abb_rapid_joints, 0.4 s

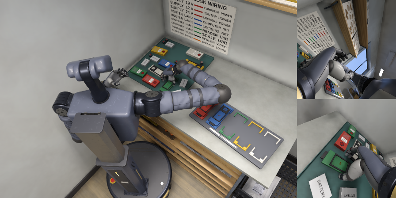R joints 65 79 -79 119 93 -46 -22, 435 -268 40, 0 0 -100, 56 83 0, 68, tips 15 6 125, 24 88 125, 6 88 125, -10 40 66, -21 39 60. L joints -7 12 -22 137 110 -45 19, 268 -23 281, -52 -77 38, -85 41 -34, 52, tips 15 -14 124, 21 -80 125, 4 -80 125, -12 -81 122, -27 -83 109. Torso joints 618. Base. Camera -494 -379 1154, 57 17 -80, 9 -99 -15
T_ROB_R: MoveAbsJ [64.9,79.3,-78.5,119.2,93.1,-45.7,-22.3], vmax, fine, tool0;
T_ROB_R: g_MoveTo 67.9;
T_ROB_R: Set_thumb [15.3,5.6,124.6];
T_ROB_R: Set_index [23.8,88.5,125.3];
T_ROB_R: Set_middle [6.0,88.5,125.3];
T_ROB_R: Set_ring [-9.7,40.5,66.1];
T_ROB_R: Set_little [-21.4,38.8,59.7];
T_ROB_L: MoveAbsJ [-6.7,12.0,-21.6,136.9,110.3,-45.2,18.8], vmax, fine, tool0;
T_ROB_L: g_MoveTo 51.9;
T_ROB_L: Set_thumb [15.1,-13.5,124.1];
T_ROB_L: Set_index [21.0,-80.5,125.4];
T_ROB_L: Set_middle [4.0,-80.3,125.1];
T_ROB_L: Set_ring [-12.5,-80.8,121.6];
T_ROB_L: Set_little [-27.4,-82.7,109.1];
Set_torso [618.3];
Set_base [0.0,0.0,0.0];

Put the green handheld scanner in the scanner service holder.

T_ROB_R: MoveAbsJ [65.9,78.7,-83.1,118.1,92.0,-42.4,-23.2], vmax, fine, tool0;
T_ROB_R: g_MoveTo 67.8;
T_ROB_R: Set_thumb [15.4,6.3,124.6];
T_ROB_R: Set_index [23.7,88.6,125.3];
T_ROB_R: Set_middle [6.0,88.6,125.3];
T_ROB_R: Set_ring [-9.7,40.2,65.3];
T_ROB_R: Set_little [-21.3,38.7,59.7];
T_ROB_L: MoveAbsJ [-6.7,11.9,-21.6,136.8,110.4,-45.3,18.6], vmax, fine, tool0;
T_ROB_L: Set_thumb [15.2,-12.8,124.0];
T_ROB_L: Set_index [21.0,-80.4,125.0];
T_ROB_L: Set_middle [4.0,-80.2,124.8];
T_ROB_L: Set_ring [-12.5,-80.5,121.6];
T_ROB_L: Set_little [-28.0,-83.5,109.7];
